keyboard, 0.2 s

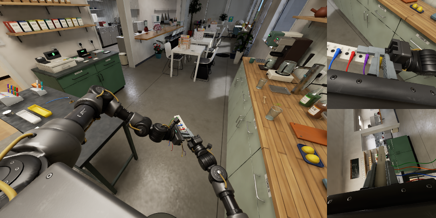R 157 608 465, -36 -1 93, 0 100 1, 19. L 143 566 405, 82 50 27, 31 0 -95, 10. Head 24 41. Camera 726, 0 66 75, 100 0 0

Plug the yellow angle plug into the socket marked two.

R> x19
